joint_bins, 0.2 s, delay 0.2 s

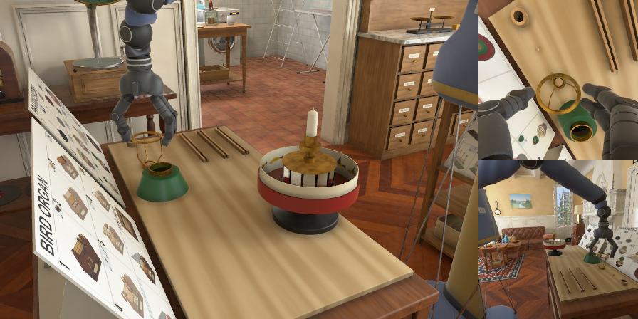R joints 104 25 -127 66 -66 23 -24, 975 -287 105, 1 0 -100, -91 40 -1, 88, tips 0 -56 177, 15 54 178, -15 54 178. Torso joints 737. Camera 1069 731 493, -30 -86 -42, -94 33 0

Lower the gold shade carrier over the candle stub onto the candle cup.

125 128 128 126 130 127 128 147 128 128 128 128 128 128 128 128 128 128
